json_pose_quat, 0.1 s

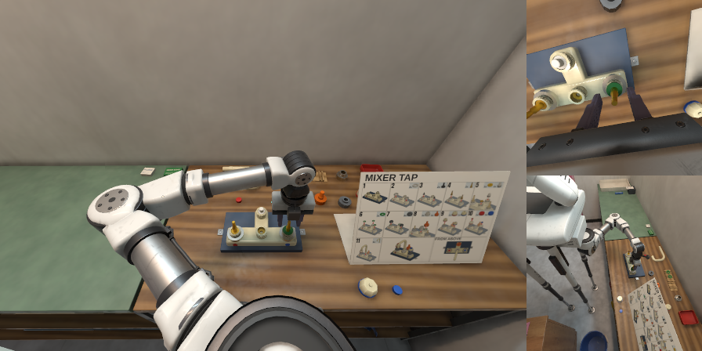R 592 3 917, 0 0 -100, 20 -98 0, 45. Base. Head 11 45. Camera 250 16 1446, 70 14 -70, 20 -98 0
{"arm": {"position": [0.592, 0.003, 0.917], "rotation": [0.001, 0.995, 0.102, 0.002], "gripper": 0.045}, "base": [0.000, 0.000, 0.000], "head": [0.197, 0.779]}

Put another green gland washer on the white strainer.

{"arm": {"position": [0.621, 0.001, 0.948], "rotation": [0.001, 0.991, 0.132, 0.002], "gripper": 0.047}, "head": [0.200, 0.778]}
